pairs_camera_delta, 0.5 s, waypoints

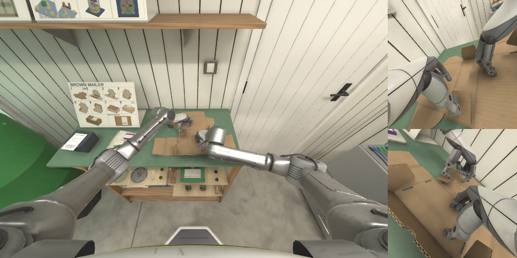R 39 99 821, -8 69 72, -34 -70 63, 57, tips 13 16 134, 25 90 135, 7 88 133, -11 91 131. L -47 -2 893, 22 66 72, -78 56 -27, 26, tips 15 -22 122, 17 -80 123, 6 -47 81, -11 -44 71. Base. Head 0 48. Camera 695, 0 -67 -74

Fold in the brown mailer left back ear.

R: position x=+2 y=+10 z=+7 rotation rx=-0.7 ry=+0.0 rz=+0.0 grip=+5 thumb thumb_x=-1 thumb_y=-4 thumb_z=+0 index index_x=+0 index_y=+0 index_z=+0 middle middle_x=+0 middle_y=+2 middle_z=+2 ring ring_x=+0 ring_y=+0 ring_z=+0 | L: position x=+7 y=+8 z=+10 grip=+1 thumb thumb_x=+0 thumb_y=+1 thumb_z=+1 index index_x=-1 index_y=+0 index_z=+0 middle middle_x=+0 middle_y=+1 middle_z=-1 ring ring_x=+0 ring_y=+0 ring_z=+0 | base forward=+0 left=+0 turn_left=+0.0
